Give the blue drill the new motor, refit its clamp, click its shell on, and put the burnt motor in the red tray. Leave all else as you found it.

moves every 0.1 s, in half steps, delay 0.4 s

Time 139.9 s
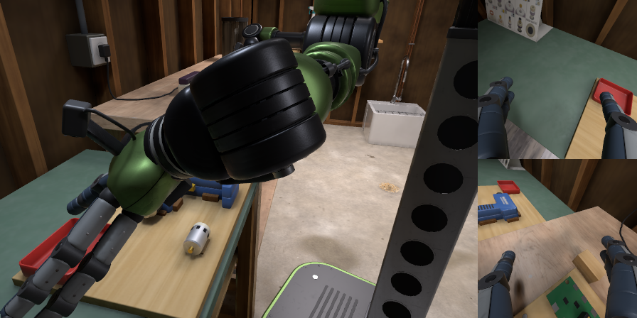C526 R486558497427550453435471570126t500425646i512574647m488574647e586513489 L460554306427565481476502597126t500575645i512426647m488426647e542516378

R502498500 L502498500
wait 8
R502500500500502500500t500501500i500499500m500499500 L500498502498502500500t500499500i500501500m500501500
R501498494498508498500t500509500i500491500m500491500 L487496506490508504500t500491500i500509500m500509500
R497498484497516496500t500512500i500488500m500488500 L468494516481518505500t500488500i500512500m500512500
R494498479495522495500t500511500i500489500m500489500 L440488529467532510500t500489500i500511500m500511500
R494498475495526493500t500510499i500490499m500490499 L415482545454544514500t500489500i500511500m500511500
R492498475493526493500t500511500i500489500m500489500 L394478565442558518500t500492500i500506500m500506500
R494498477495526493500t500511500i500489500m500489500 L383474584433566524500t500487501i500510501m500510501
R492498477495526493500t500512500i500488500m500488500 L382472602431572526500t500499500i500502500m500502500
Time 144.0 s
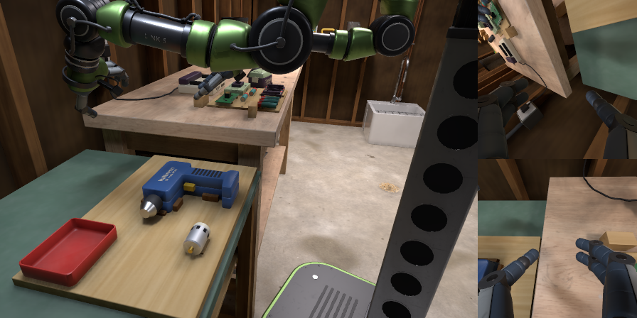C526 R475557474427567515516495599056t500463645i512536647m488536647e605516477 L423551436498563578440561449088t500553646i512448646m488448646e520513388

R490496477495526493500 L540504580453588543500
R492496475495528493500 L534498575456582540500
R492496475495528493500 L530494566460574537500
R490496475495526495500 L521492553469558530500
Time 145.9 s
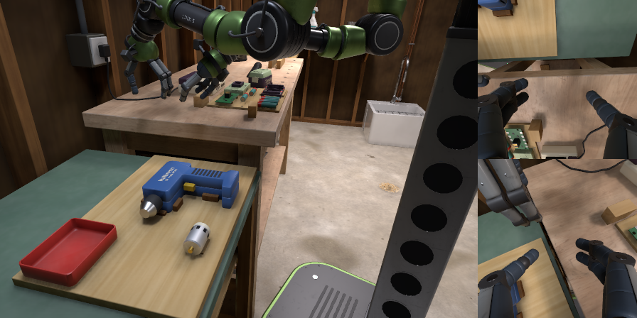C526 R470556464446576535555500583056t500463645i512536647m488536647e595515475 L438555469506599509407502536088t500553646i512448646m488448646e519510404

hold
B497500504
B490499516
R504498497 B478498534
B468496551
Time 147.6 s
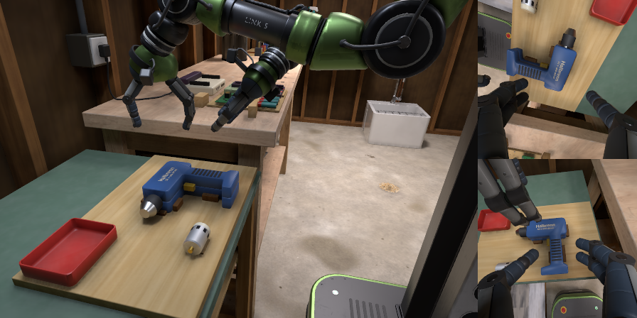C526 R493556409437576515523499597056t500463645i512536647m488536647e606515462 L462554402502599510400502502088t500553646i512448646m488448646e559510370

hold
hold
hold
hold
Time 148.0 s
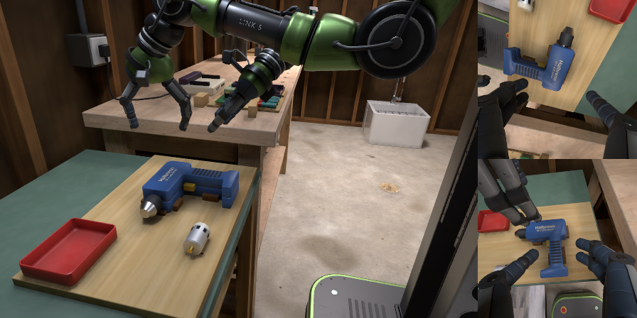C526 R492556409438577515523500597056t500463645i512536647m488536647e606515462 L460555403503599510400502502088t500553646i512448646m488448646e559510370

R500502500 L500502500
R504510499e500512500 L504510499e500510500
R504524499e500528500 L504524499e500528500
R504544501e500544500 L504544501e498544500
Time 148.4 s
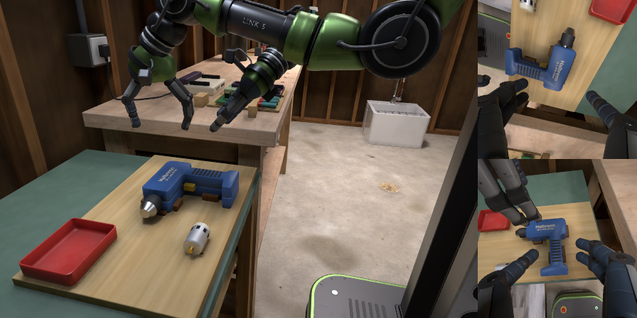C526 R493556409437576515523500597056t500463645i512536647m488536647e606515462 L461555403502599510400502502088t500553646i512448646m488448646e559511370

R502560502e498552500 L502560502e498552500
R500564502e498554500 L500562502e498554500
R502562500e498554500 L502560500e498554500
R502554500e498554500 L502554500e498554500
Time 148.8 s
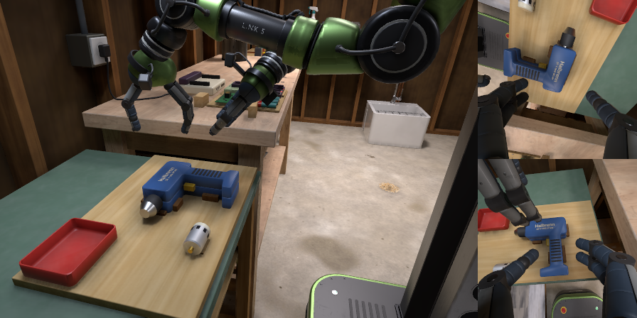C526 R493559409437576515523500597056t500463645i512536647m488536647e606517462 L461557403502599510400502502088t500553646i512448646m488448646e559512370

R502552500e498554500 L504554499e498554500
R502552500e498554500 L502552500e498554500
R502546502e498554500 L502546502e498554500
R502534500e498550500 L502534502e496548501
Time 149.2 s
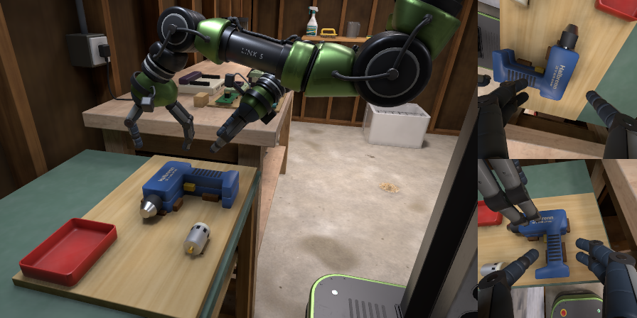C526 R492569409438577515523500597056t500463645i512536647m488536647e606525462 L461568403503599510400502502088t500553646i512448646m488448646e559521370

hold
hold
hold
hold
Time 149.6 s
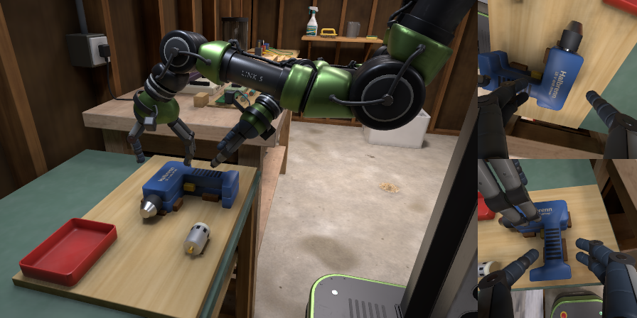C526 R493577409437577515523500597056t500463645i512536647m488536647e606534462 L461576403502599510400502502088t500553646i512448646m488448646e559530370

R502500502 L502500500
hold
hold
R498506500 L499510496
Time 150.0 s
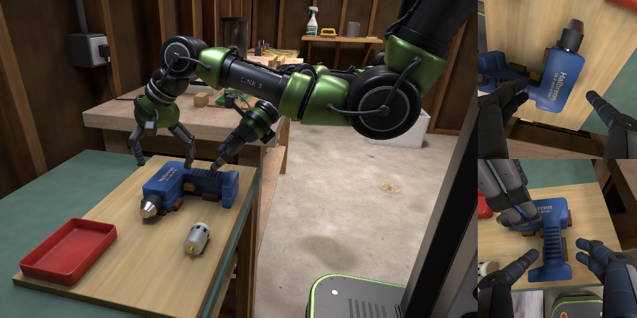C526 R493579409437576515523500597056t500463645i512536647m488536647e606538462 L461578403502599510400502502088t500553646i512448646m488448646e559534370

R491514497 L498524490
R483526495 L498536486
R475534494 L497544484
R473538497 L498540488
R475538498 L499536494
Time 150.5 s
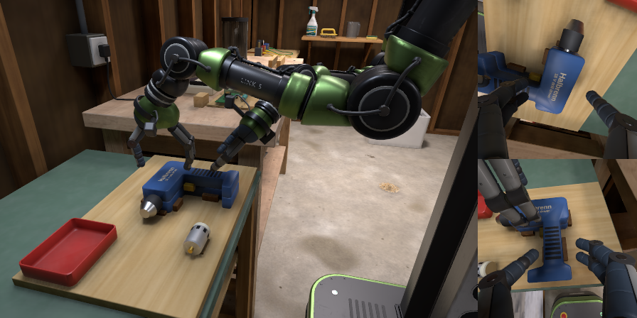C526 R492579409437577515523500597056t500463645i512536647m488536647e606538462 L461579402502599510400502502088t500553646i512448646m488448646e559534370

R482534499 L502528498
R488528500 L502526500
R494518501 L502518500
hold
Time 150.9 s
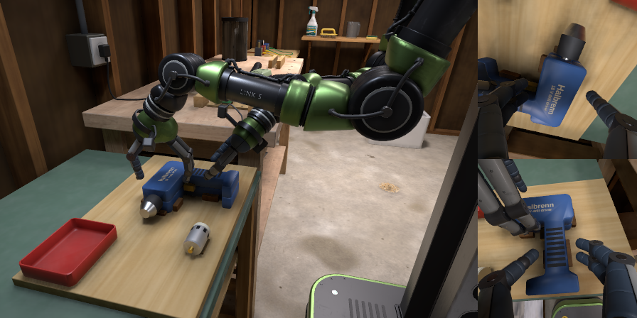C526 R488585408437577515523499597056t500463645i512536647m488536647e603538460 L460585400503599510400502502088t500553646i512448646m488448646e559534369

hold
hold
hold
Rt500506501i500493500m500493500 L502502502
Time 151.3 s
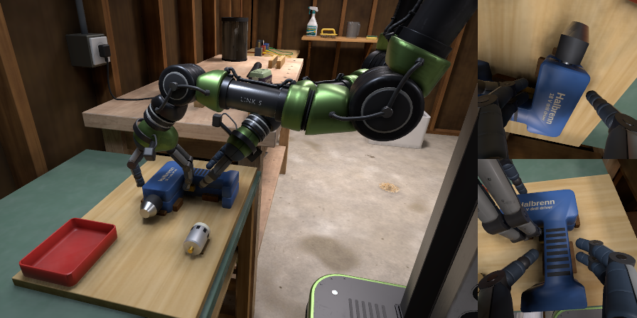C526 R486589408437576515523500597056t500463645i512536647m488536647e600537459 L460590400503599510400502502088t500553646i512448646m488448646e560534369

Rt500512501i500488500m500488500 L502506502
Rt500512500i500488500m500488500 L502510502
Ri500493500m500493500 L502512502
Rt500512496i500491497m500491497 L504514501
Rt500529487i500477492m500477492 L504516501
Rt500543473i500465483m500465483 L504518501
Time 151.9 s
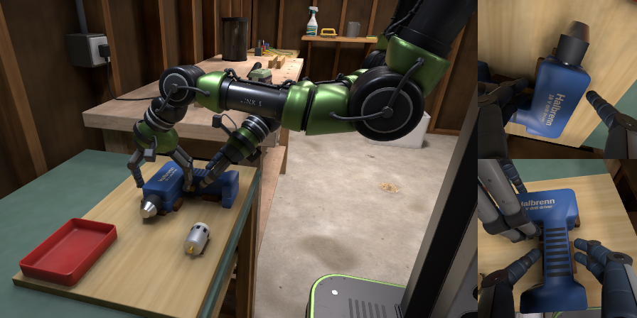C526 R486590408437576515523500597040t500471646i512528647m488528647e600537459 L460590400502599510400502502088t500553646i512448646m488448646e559534369

Rt500544472i500463482m500463482 L506518499m500501502
R502496500i500462482m500462482 L506518501
R504494501 L508520501m500503503
R504490501
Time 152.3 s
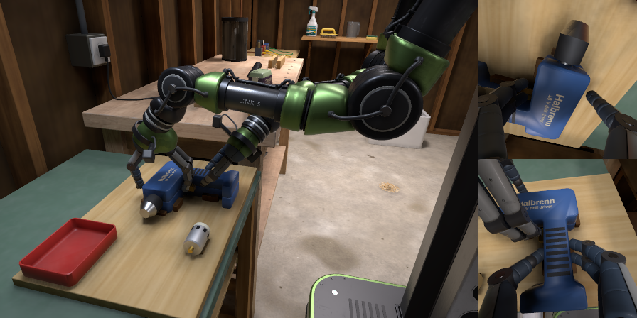C526 R486590408437576515523500597032t500475645i512524646m488524646e600537459 L460591400503599510400503503089t500553646i512448646m488447645e559533369

R504486501 Lm500504503
R502482500 Lm500505503
R502478500 Lm500506503
R502476500
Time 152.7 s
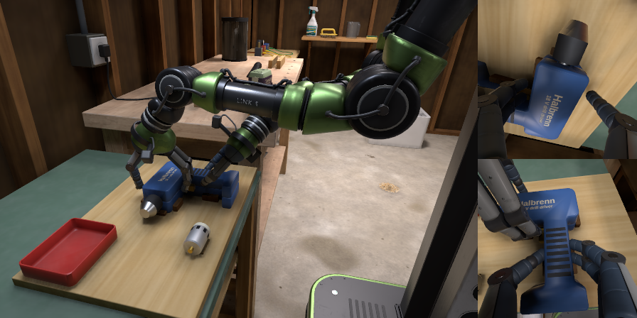C526 R486590408438577516523499597031t500476644i512524646m488524646e599537458 L459591400504599511400504503090t500553646i512448646m488445645e558533369

R504478501 Lm500507503
hold
Lm500506503
hold
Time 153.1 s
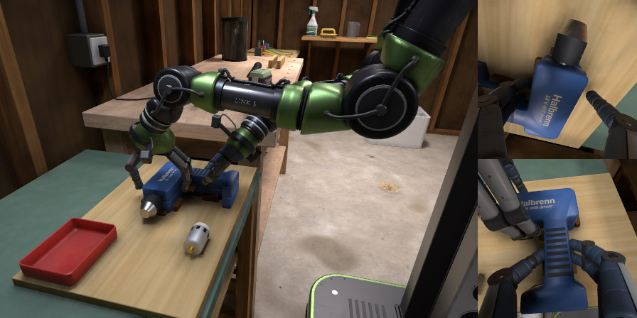C526 R485589408438577516523499597031t500477644i512524646m488524646e599537458 L459591400505599511400505503090t500553646i512448646m488445646e557533369

hold
Lm500507502
R502498500
R502494500 L510506496t500497499i500502500m500506500
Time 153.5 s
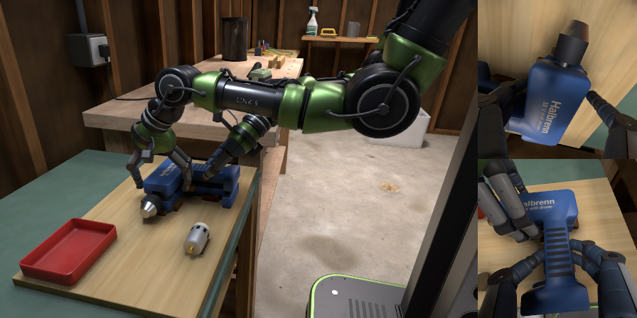C526 R486587408437577515523500597031t500477644i512524646m488524646e600537459 L460591400505599511400505503089t500553646i512448646m488447647e557533369

R500488500 L513480492t500489500i500509501m500508501
R500478500 L514444487t500472497i500523499m500521500
R502468500 L510400490t500501500i500499500m500501500
R509460503 L507382503i500493500
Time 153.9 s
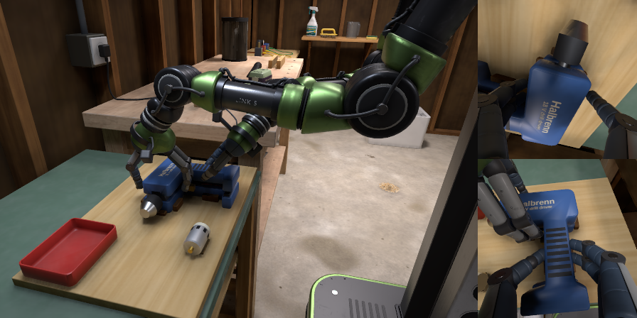C526 R486587408437577515523500597031t500477644i512524646m488524646e600537459 L460591400505599511400505503088t500553646i512448646m488447647e557533369

R516464507t500541475i500460480m500460479 L506392523498502502500t500513500i500488500m500491499
R533470515 L504420536496504503500t500506500i500495500
R559480522 L503446538494508501500t500502500m500498500
R586486530 L504468536494512501500t500499500
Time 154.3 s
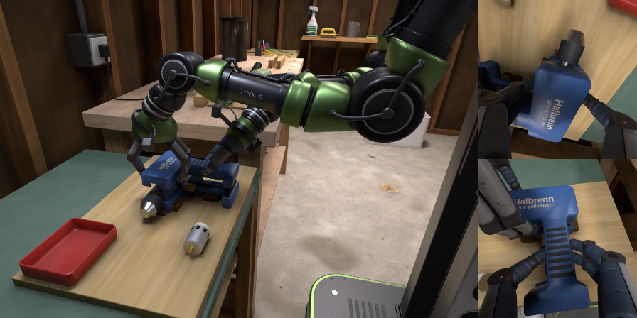C526 R486583408438577515523500597030t500478643i512525647m488525647e600538459 L461579399503599510400502502074t500546646i512455647m488454647e560534369

R607488534 L507482537492518501500t500499500
R618488538 L510496537490520504500
R625488539 L511508539490520504500
R625488539 L510526537492518503500
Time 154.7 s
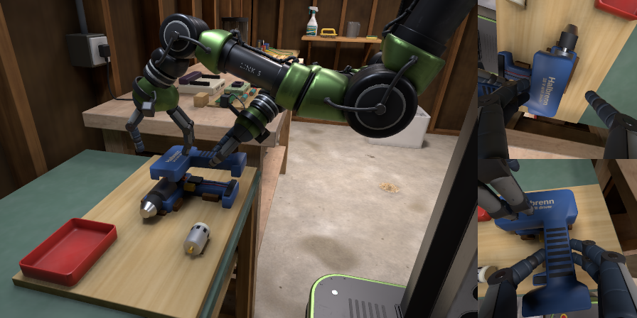C526 R492579410438577515523500597030t500478643i512525647m488525647e604538461 L461568403502600508400501505085t500552645i512450647m488450647e558533370

R623486539 L510546533492516503500
R616488537t500541476 L506560525494512503500
R606488534 L507568515496508501500
R586490528 L504560510
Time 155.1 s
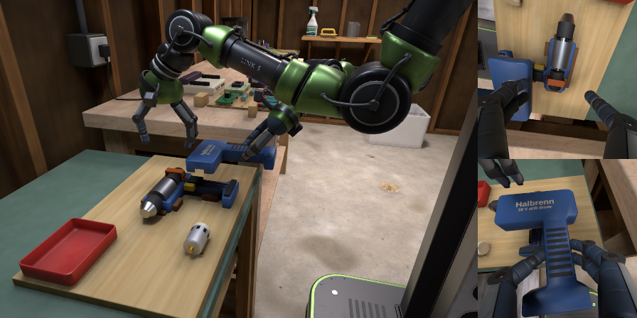C526 R511577416437577515523500597030t500478643i512525647m488525646e620539470 L463568409501600503401501516084t500551645i512450647m488450647e557532373

R562492520 L503544504500502500500
R539496512 L502526502
R519498505
hold
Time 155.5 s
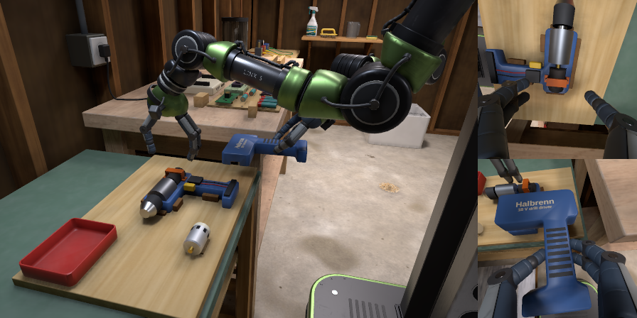C526 R531575423437577515523500597030t500477643i512525647m488525646e637535485 L464579414500600500403500522084t500551645i512450647m488450647e559533374

hold
hold
hold
hold
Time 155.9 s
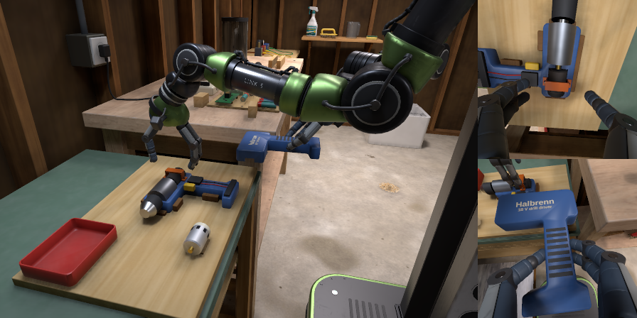C526 R536574424437577515523500597030t500477643i512525647m488525646e640533489 L464582414500600500403500523084t500551645i512450647m488450647e559533374

R502500498
Rt500540477i500460479
hold
R502498498
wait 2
L502508498t500492497i500507497m500508497
L502516498t500488492i500511493m500512493
L502524498t500487488i500512489m500513489
L502526500t500494493i500506493m500506493
L502526500t500496493i500504493m500504493
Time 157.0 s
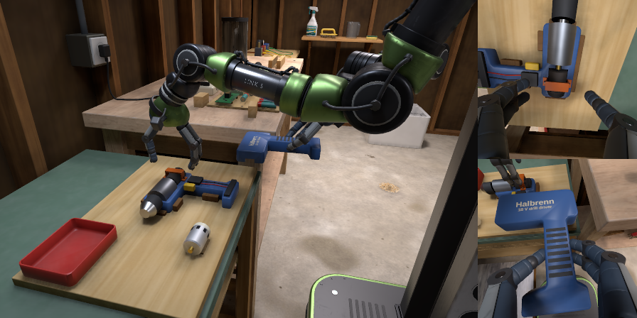C526 R536574424438577515523500597031t500477643i512525646m488525646e640533489 L464582414500600500403500523084t500551645i512450647m488450647e559533374

L502526500t500496499i500503499m500502499
L502524500t500486496i500510498m500510498
L502522500t500495499i500503499m500503499
L502520500t500490496i500508497m500508497
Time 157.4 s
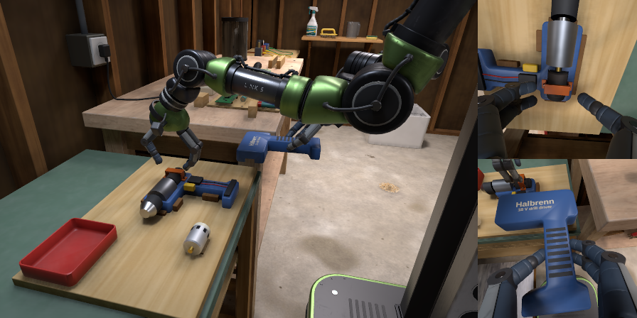C526 R536574424438577515523500597031t500477643i512525646m488525646e640533489 L464586414500600500403500523056t500537635i512464637m488464637e559533374

L502520500t500506499i500497497m500497497
Lt500508500i500496499m500495499
L502510500t500510501i500494500m500494500
Lt500505501m500497501
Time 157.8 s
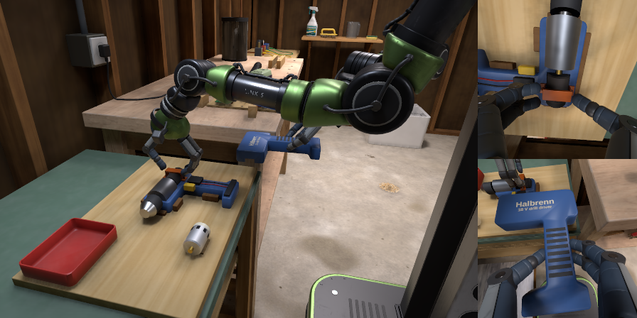C526 R536574424438577515523500597031t500477643i512525646m488525646e640533489 L464590414500600500403500523041t500528632i512470635m488470634e559533374

Lt500501500i500499500m500499500
Rt500540478i500460478m500460478 Lt500499500
hold
Lt500494498i500505498m500505498
